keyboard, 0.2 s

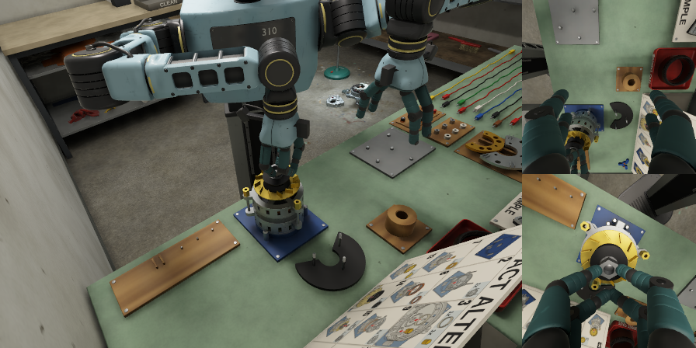R 8 441 526, 0 100 0, 46 0 89, 16, tips 18 -16 129, 19 16 130, -19 5 127, -19 -4 125. L 225 371 568, 0 100 0, 59 0 -81, 109, tips 19 63 132, 19 -62 132, -19 -63 131, -19 62 131. Base. Camera 611, -6 65 76, 100 9 0

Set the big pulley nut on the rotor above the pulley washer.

R> a6 s4 e24 x15 L> x1
